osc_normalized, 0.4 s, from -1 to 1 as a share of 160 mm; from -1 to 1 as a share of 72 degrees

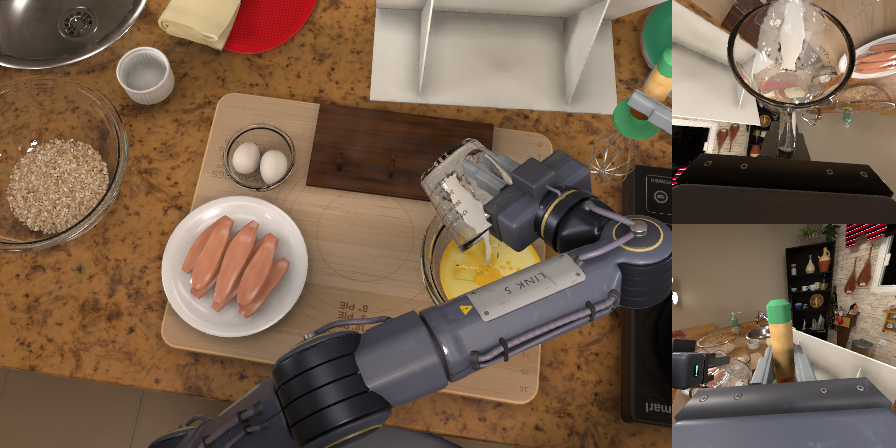R 551 -275 1258, 53 85 -7, 85 -53 1, 26. L 468 -103 1191, 61 62 -50, -71 70 -1, 13. Base. Camera 119 3 1914, 33 7 -94, 14 -99 -2

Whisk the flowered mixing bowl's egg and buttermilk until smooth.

[0.000, 0.000, 0.000, 0.000, 0.000, 0.000, 1.00, -0.084, -0.091, 0.029, 0.072, -0.067, -0.005, 1.00, 0.000, 0.000, 0.000]
